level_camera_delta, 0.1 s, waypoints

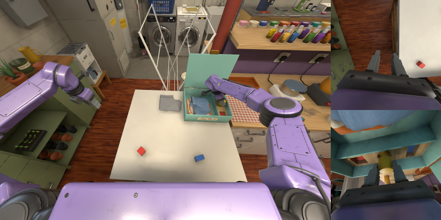R 401 603 496, 58 82 -3, 5 0 100, 38. L -374 459 357, 4 99 13, 95 1 -31, 33. Base. Head 0 55. Camera 688, 0 82 57, 100 0 0

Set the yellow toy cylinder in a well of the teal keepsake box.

R499510500500500500490 L500500500501500500500 B500500500 E501500
